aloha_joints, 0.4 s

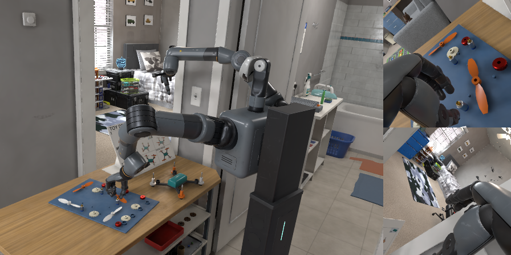R joints 142 21 -133 58 -76 70 -110, 685 -26 470, 24 -36 -90, 86 -36 37, 96, tips 17 -13 122, 29 106 123, 6 107 125, -18 107 121. L joints 85 106 -121 121 -147 36 -90, 425 413 62, 1 2 -100, -93 -37 -2, 25, tips 17 -26 123, 25 -67 124, 6 -67 124, -13 -40 66. Torso joints 634. Base. Camera -689 1024 828, 70 -64 -32, -65 -75 8
[1.475, 1.852, -2.111, 2.113, -2.563, 0.631, -1.571, 0.26, 0.017, -0.026, 0.123, 0.025, -0.067, 0.124, 0.006, -0.067, 0.124, -0.013, -0.040, 0.066, 2.470, 0.373, -2.329, 1.015, -1.318, 1.230, -1.922, 1.00, 0.017, -0.013, 0.122, 0.029, 0.106, 0.123, 0.006, 0.107, 0.125, -0.018, 0.107, 0.121, 0.634, 0.000, 0.000, 0.000]

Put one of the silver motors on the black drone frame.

[1.431, 1.770, -2.101, 2.093, -2.638, 0.655, -1.450, 0.27, 0.017, -0.025, 0.123, 0.025, -0.068, 0.124, 0.006, -0.068, 0.124, -0.013, -0.041, 0.067, 2.471, 0.374, -2.329, 1.017, -1.318, 1.230, -1.921, 1.00, 0.017, -0.013, 0.122, 0.029, 0.106, 0.124, 0.006, 0.107, 0.125, -0.018, 0.107, 0.121, 0.634, 0.000, 0.000, 0.000]
